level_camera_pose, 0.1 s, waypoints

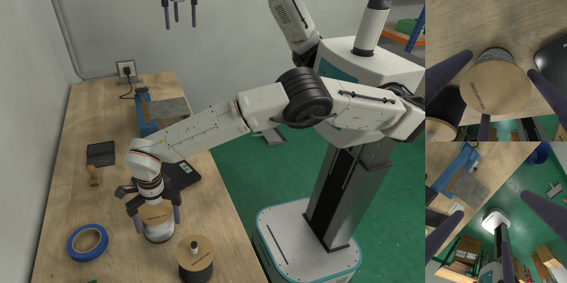R -144 359 1278, 0 100 0, -29 0 96, 116. L -164 699 506, 0 100 0, -29 0 96, 112. Camera 768, 0 63 78, 100 0 0
R464590570500600500471500596116 L459675377500600500471500596112

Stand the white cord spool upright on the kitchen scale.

L459675377500600500471500596093
